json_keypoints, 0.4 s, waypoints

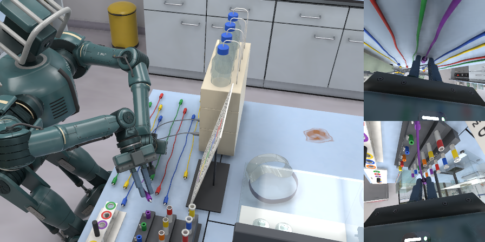R 500 -314 179, 45 -54 -71, 77 64 1, 12. L 426 35 16, -3 72 -70, -100 -5 0, 20. Base. Camera 757 -1024 1048, -17 75 -64, 98 21 0
{"right": {"points": [445.6, -248.7, 264.2, 487.8, -324.0, 179.3, 512.6, -303.5, 179.5]}, "left": {"points": [430.3, -51.3, 99.1, 406.3, 33.7, 15.5, 446.2, 35.6, 15.5]}, "base": [0.0, 0.0, 0.000]}

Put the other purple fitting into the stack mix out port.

{"right": {"points": [446.2, -248.5, 263.8, 493.0, -320.0, 178.9, 508.4, -307.2, 179.0]}, "left": {"points": [430.6, -49.8, 98.2, 408.5, 34.4, 13.6, 444.5, 36.2, 13.6]}}
